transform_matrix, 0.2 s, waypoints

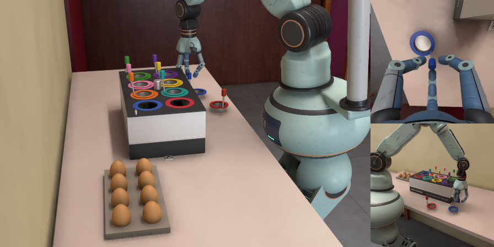R 231 -441 90, -1 1 -100, 87 -49 -1, 30, tips 0 -23 146, 20 11 146, -20 12 147. Base. Camera 589 1263 655, -18 -90 -41, -98 20 -1
matrix: 0.492 0.871 -0.010 0.231 0.871 -0.492 0.006 -0.441 0.000 -0.012 -1.000 0.090; gripper: 0.030; thumb: 0.000 -0.023 0.146; index: 0.020 0.011 0.146; middle: -0.020 0.012 0.147
base: 0.000 0.000 0.000

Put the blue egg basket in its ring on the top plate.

matrix: 0.492 0.871 -0.010 0.231 0.871 -0.492 0.005 -0.441 -0.001 -0.011 -1.000 0.087; index: 0.019 0.012 0.146; middle: -0.019 0.011 0.146
base: 0.000 0.001 0.000
